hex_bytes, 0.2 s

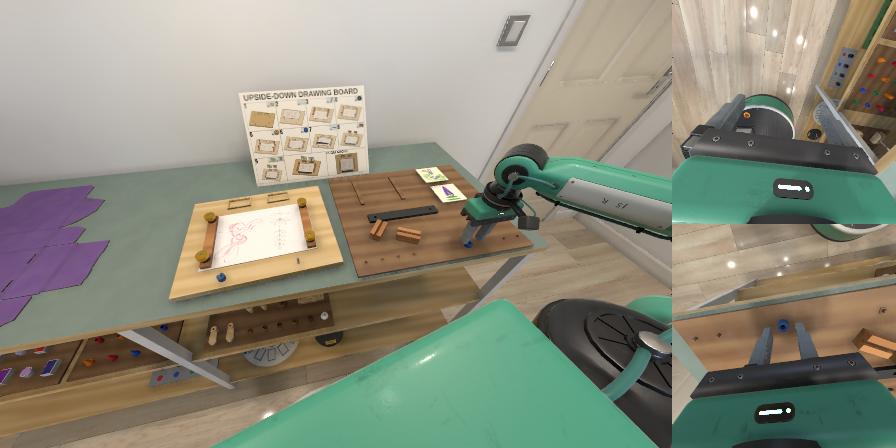R 357 441 383, 0 100 0, -98 0 -21, 34. L -612 442 -181, 1 100 1, -21 0 98, 110. Base. Head -23 46. Camera 486, 0 72 70, 100 0 0

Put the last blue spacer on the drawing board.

7FC7FE8A6800800800B00800800800800800800000800800800800800
